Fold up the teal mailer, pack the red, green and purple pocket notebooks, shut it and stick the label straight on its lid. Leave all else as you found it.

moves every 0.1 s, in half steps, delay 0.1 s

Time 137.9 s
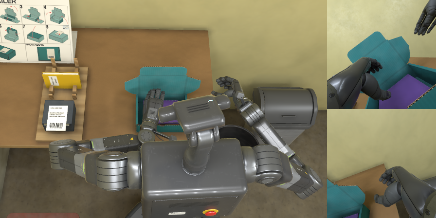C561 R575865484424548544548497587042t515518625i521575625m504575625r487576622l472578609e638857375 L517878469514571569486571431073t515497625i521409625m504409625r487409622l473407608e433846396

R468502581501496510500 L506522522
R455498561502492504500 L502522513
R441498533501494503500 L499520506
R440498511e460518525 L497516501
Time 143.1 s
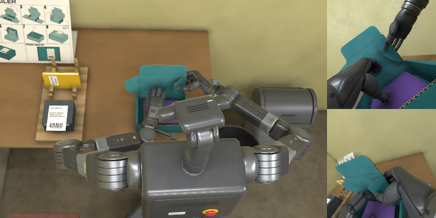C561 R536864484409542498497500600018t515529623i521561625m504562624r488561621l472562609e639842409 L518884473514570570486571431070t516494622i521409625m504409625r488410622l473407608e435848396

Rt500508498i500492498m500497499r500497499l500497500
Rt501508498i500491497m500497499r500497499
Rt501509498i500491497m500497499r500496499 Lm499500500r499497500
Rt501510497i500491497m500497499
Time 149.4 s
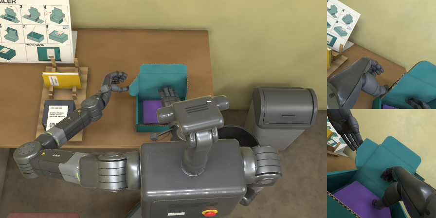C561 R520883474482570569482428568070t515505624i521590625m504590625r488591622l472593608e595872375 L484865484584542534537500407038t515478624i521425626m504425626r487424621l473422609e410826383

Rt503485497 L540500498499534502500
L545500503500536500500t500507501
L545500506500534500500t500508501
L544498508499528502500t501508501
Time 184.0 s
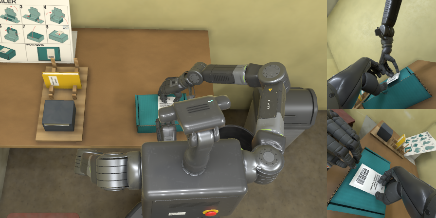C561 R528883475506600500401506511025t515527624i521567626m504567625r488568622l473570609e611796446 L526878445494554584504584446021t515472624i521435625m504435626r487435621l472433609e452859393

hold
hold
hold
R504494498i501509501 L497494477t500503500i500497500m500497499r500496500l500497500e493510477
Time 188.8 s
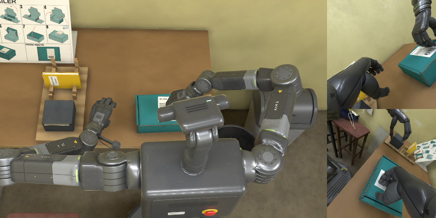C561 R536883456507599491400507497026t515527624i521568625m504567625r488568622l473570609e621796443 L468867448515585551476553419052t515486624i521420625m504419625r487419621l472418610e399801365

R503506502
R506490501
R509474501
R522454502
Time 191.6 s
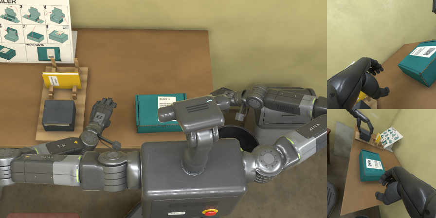C561 R571865454483599499415486551026t515527624i521568625m504568626r488568622l473570609e662790408 L468867448515585551476553419052t515486624i521420625m504419625r487419621l472418610e399801365

done
